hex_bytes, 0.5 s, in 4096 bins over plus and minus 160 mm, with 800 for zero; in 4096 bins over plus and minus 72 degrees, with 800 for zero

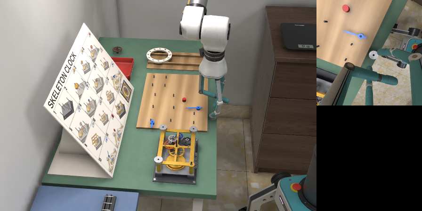R 151 904 1049, 0 100 0, 98 0 -19, 58, tips 0 53 154, 23 14 200, -23 13 199. Base. Camera 946, -1 65 76, 100 2 0

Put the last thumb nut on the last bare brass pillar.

8178168CB800800800AAA800800800800800800800800800800800800
